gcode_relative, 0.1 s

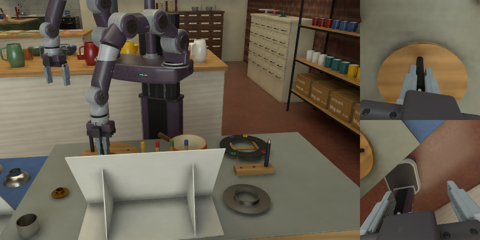R 318 -280 291, 0 1 -100, 0 -100 -1, 94. L 487 77 94, 0 0 -100, 22 -98 0, 15. Base. Camera 1298 762 645, -84 -38 -38, -41 91 -1

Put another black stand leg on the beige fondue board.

T2 G91 G1 X0.0 Y0.0 Z0.0 A0.0 B0.0 C0.0 S0.2
